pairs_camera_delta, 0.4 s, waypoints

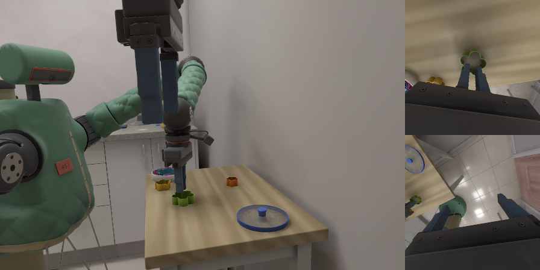R -48 -33 336, 4 98 17, -5 17 -98, 110. L -61 147 773, 5 99 16, -23 17 -96, 14. Camera 316, -5 -98 -17

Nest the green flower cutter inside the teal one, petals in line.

R: position x=+0 y=+1 z=+0 rotation rx=-0.1 ry=+0.0 rz=+0.0 | L: position x=+1 y=+20 z=+4
